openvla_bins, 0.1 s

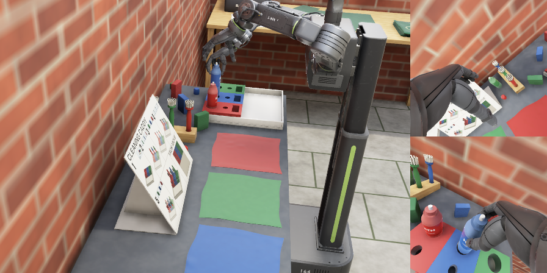R 47 -286 2154, -9 98 17, -99 -10 9, 37, tips 13 13 104, 20 63 105, 5 62 105, -8 36 47, -18 36 43. L 50 -277 1701, -4 86 50, 99 11 -11, 81, tips 13 10 103, 18 -89 104, 3 -90 105, -11 -90 102, -24 -88 86. Base. Camera 996, 4 -87 -50

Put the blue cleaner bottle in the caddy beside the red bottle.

128 130 129 128 128 128 71 128 128 128 128 128 128 128 128 128 128 128 128 128 128 128 128 128 128 128 128 128 255 128 128 128 128 128 128 128 128 128 128 128 128 128 128 128 128 128 128
